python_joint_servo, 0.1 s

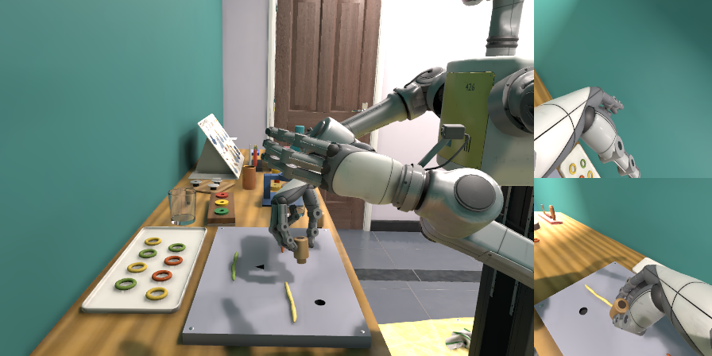R joints 63 12 -71 106 31 -75 91, 529 230 104, -14 34 -93, 95 32 -2, 22, tips 15 32 134, 26 70 135, 7 69 135, -11 47 60. L joints -9 46 5 131 8 -13 130, 547 367 326, 59 -79 17, -78 -62 -13, 104, tips 9 10 133, 25 -112 135, 7 -113 135, -11 -113 131. Torso joints 738. Camera 618 952 417, -3 -97 -25, -100 2 2
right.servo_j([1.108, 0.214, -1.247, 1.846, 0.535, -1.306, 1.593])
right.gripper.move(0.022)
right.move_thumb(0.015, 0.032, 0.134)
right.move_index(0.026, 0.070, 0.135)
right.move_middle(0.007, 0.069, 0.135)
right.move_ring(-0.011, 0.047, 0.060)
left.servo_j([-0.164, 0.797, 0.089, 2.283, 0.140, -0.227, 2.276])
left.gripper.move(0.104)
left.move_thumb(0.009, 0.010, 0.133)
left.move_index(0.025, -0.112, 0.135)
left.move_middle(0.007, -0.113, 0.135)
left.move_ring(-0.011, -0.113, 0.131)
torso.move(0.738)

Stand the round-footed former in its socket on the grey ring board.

right.servo_j([1.114, 0.148, -1.289, 1.764, 0.512, -1.226, 1.552])
right.gripper.move(0.007)
right.move_thumb(0.014, 0.053, 0.127)
right.move_index(0.024, 0.058, 0.132)
right.move_middle(0.007, 0.060, 0.132)
left.servo_j([-0.163, 0.798, 0.089, 2.284, 0.140, -0.228, 2.277])
